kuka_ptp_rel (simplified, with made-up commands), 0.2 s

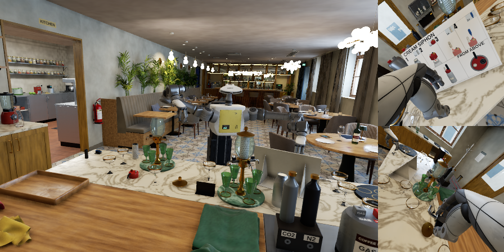R joints 67 117 -49 108 123 -66 -10, 490 -534 413, 0 -1 -100, 90 43 0, 26, tips 15 27 134, 26 69 136, 7 71 135, -11 47 60. L joints 63 74 -62 108 82 -50 13, 675 295 173, -1 -1 -100, -79 61 0, 51, tips 13 -17 134, 25 -85 135, 7 -85 135, -11 -43 71. Torso joints 692. Base. Camera 2025 -846 702, -95 23 -21, 23 97 3

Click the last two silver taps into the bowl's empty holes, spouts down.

R: GRIP(11.3)
L: PTP_REL {A1 -1.78, A2 -0.40, A3 0.11, A4 -5.99, A5 1.22, A6 1.64, A7 -3.90}
